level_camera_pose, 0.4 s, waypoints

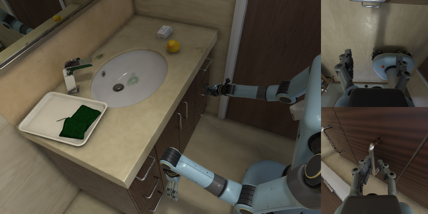R 205 1133 1110, -56 54 63, -50 -82 27, 17. L -8 1019 409, 11 99 -5, 46 0 89, 104. Camera 1241, -7 76 65, 100 9 0
R551783527444554563450418527017 L498755352511599495546500589104

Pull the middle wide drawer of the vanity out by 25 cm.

R551783527444554563450418526000
